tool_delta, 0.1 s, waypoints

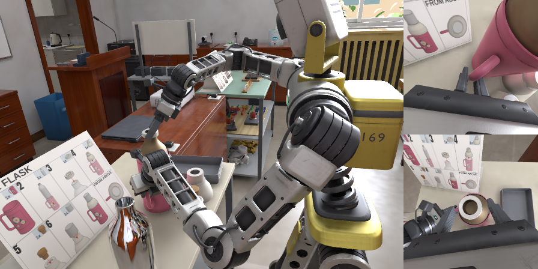R -186 376 912, -57 82 -1, -2 0 100, 73. L -209 550 818, -32 79 52, 85 0 53, 14. Base. Camera 1441, -2 40 92, 100 6 0

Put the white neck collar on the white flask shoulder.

R501500500500499499460 L500501500500500501487 B500500500
